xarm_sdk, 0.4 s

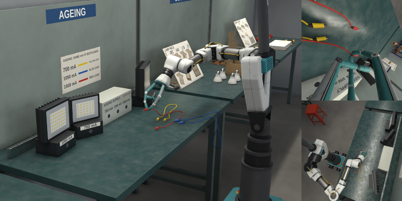R 551 189 89, 15 67 -73, 17 71 68, 34, tips 0 53 154, 8 2 199, -8 2 199. Base. Camera -498 2071 811, 46 -84 -30, -87 -49 1
arm.set_servo_cartesian([550.9, 189.0, 88.7, 137.1, -0.4, 167.3])
arm.set_gripper_position(163)
arm.move_thumb(0.0, 53.1, 154.1)
arm.move_index(8.1, 1.7, 198.5)
arm.move_middle(-8.0, 1.8, 198.5)
base.move(0.0, 0.0, 0.0)

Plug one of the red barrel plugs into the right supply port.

arm.set_servo_cartesian([576.1, 169.9, 84.4, 136.7, -0.2, 146.6])
arm.set_gripper_position(215)
arm.move_thumb(0.0, 53.0, 154.7)
arm.move_index(-15.9, -2.9, 188.5)
arm.move_middle(15.9, -2.9, 188.6)
